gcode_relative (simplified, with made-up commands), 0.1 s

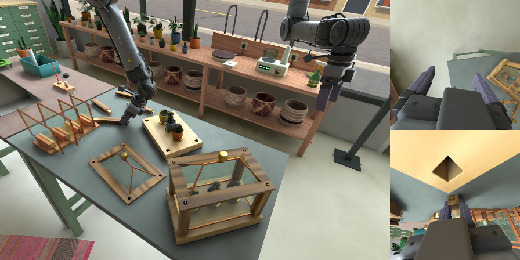R -44 -460 24, -22 -55 -81, 93 -38 0, 23. L 421 159 296, 15 6 -99, 35 -94 0, 94. Base. Camera 801 -482 607, -72 33 -61, 37 93 8

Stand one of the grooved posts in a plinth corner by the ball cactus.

T1 G91 G1 X-0.1 Y0.1 Z8.1 A0.0 B0.0 C0.0 S0.0
